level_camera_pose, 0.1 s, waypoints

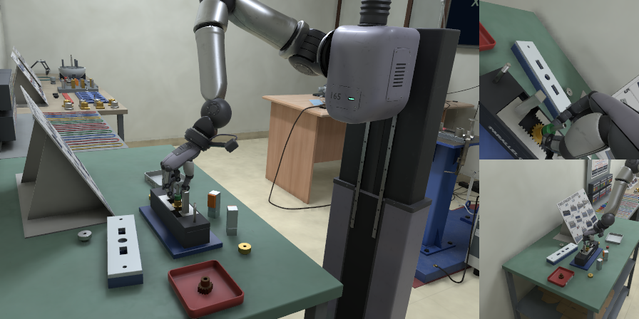R -122 348 804, 0 100 0, -87 0 -50, 4, tips 13 28 104, 13 52 105, 5 38 52, -8 36 47. Base. Camera 436, 2 31 95, 100 -5 0
R470587451500600500413500450004t500500500i500500500m500500500r500500500 B500500500

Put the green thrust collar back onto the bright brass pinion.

R470588451500600500413500450000t501510496i502489496r500499501
